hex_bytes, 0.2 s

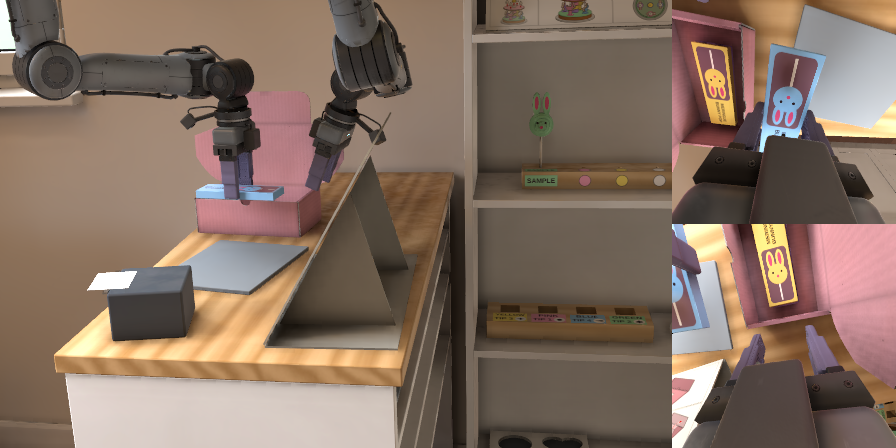R -53 427 1805, -36 93 12, 30 0 95, 60. L -205 419 1722, 0 100 0, -32 0 -95, 54. Base. Camera 534, -1 28 96, 100 5 0

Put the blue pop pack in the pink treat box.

8008008008008008005C278D4CB8067E68067B8727800800800
